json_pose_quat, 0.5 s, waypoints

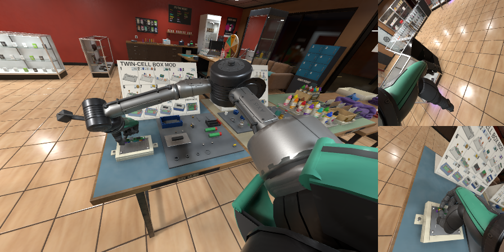R 557 -130 35, 5 -3 -100, 76 -64 6, 0, tips 16 36 106, 19 55 109, 7 45 62, -10 42 56, -22 41 51. L 477 360 297, 0 0 -100, -85 -53 0, 96, tips 15 12 123, 21 -106 124, 4 -106 125, -13 -107 122, -28 -104 102. Base. Head -40 30. Camera 131 -58 398, 58 -56 -59, -64 -76 9
{"right": {"position": [0.557, -0.130, 0.035], "rotation": [0.025, 0.906, 0.422, 0.015], "gripper": 0.000, "thumb": [0.016, 0.036, 0.106], "index": [0.019, 0.055, 0.109], "middle": [0.007, 0.045, 0.062], "ring": [-0.010, 0.042, 0.056], "little": [-0.022, 0.041, 0.051]}, "left": {"position": [0.477, 0.360, 0.297], "rotation": [0.000, -0.875, 0.484, -0.001], "gripper": 0.096, "thumb": [0.015, 0.012, 0.123], "index": [0.021, -0.106, 0.124], "middle": [0.004, -0.106, 0.125], "ring": [-0.013, -0.107, 0.122], "little": [-0.028, -0.104, 0.102]}, "base": [0.000, 0.000, 0.000], "head": [-0.704, 0.522]}

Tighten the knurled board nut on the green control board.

{"right": {"position": [0.557, -0.131, 0.035], "rotation": [0.025, 0.906, 0.421, 0.015], "gripper": 0.008, "thumb": [0.016, 0.031, 0.106], "index": [0.018, 0.063, 0.108], "middle": [0.007, 0.044, 0.067], "ring": [-0.010, 0.040, 0.060], "little": [-0.021, 0.040, 0.054]}}
